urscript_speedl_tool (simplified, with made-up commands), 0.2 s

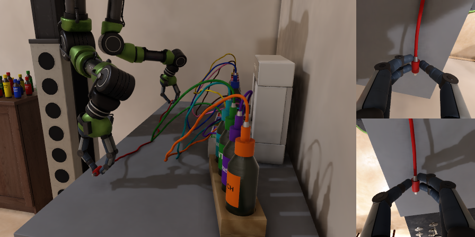R -213 343 677, 5 99 -10, 98 -7 -20, 11, tips 0 -15 144, 12 12 146, -12 14 146. L -35 342 1463, 15 99 7, -97 13 22, 11, tips 0 15 145, 12 -13 146, -12 -14 146. Base. Camera 396, 0 29 96, 100 0 0

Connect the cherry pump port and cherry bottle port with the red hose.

right: speedl(in_tool([-0.013, 0.069, -0.150, -0.28, 0.29, -0.49]), a=5)
right: rq_move(255)
right: set_thumb([0.000, 0.000, 0.000])
right: set_index([0.000, 0.000, 0.000])
right: set_middle([0.000, 0.000, 0.000])
left: speedl(in_tool([0.027, -0.047, -0.075, 0.28, 0.30, -0.11]), a=5)
left: rq_move(255)
left: set_thumb([0.000, 0.000, 0.000])
left: set_index([0.000, 0.000, 0.000])
left: set_middle([0.000, 0.000, 0.000])
set_base([0.000, 0.000, 0.00])
